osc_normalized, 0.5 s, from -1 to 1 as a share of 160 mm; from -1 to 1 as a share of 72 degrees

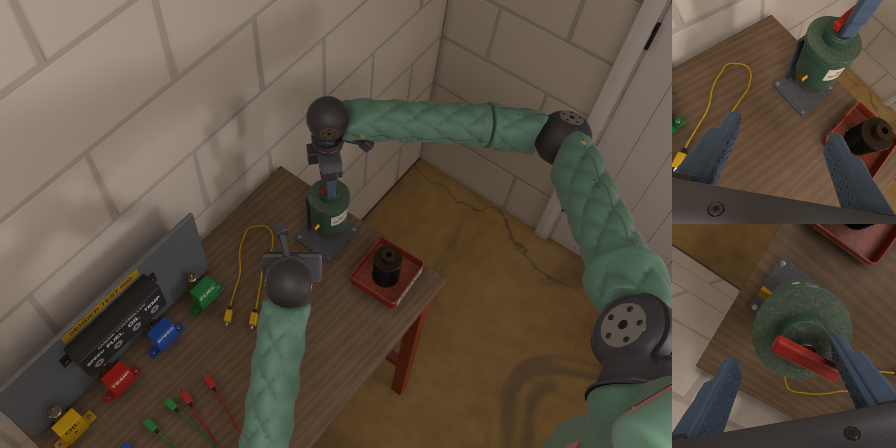R 713 -595 233, -1 0 -100, -45 90 0, 74. L 708 -357 285, 20 -66 -72, -96 -29 0, 70. Camera 425 311 1584, 15 -50 -85, -95 -30 1

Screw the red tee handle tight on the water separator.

[-0.037, 0.072, -0.011, -0.001, -0.002, -0.004, 0.23, 0.001, -0.003, -0.001, 0.000, 0.000, 0.000, -0.27]
